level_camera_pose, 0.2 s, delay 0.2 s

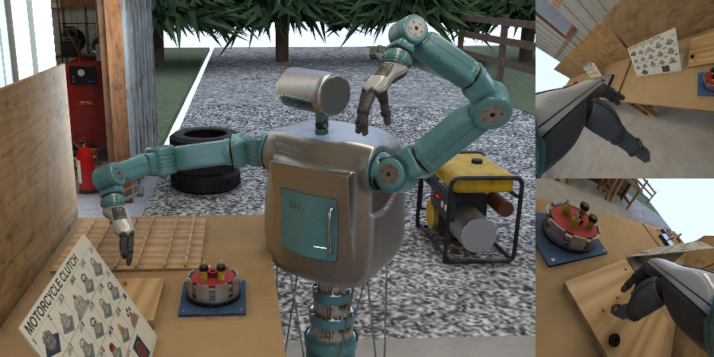R -375 671 1569, 0 100 -1, 39 -1 -92, 17, tips 15 24 124, 15 70 126, 6 44 74. L 237 280 1400, 0 100 0, 63 0 78, 96, tips 15 12 123, 21 -106 124, 4 -106 125. Base. Camera 776, 0 28 96, 100 0 0
R406668642500600499539499408017t500500500i500500500m500500500 L559570600500600500563500578096t500500500i500500500m500500500 B500500500

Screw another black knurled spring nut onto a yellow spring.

R389672646500600500529500404017
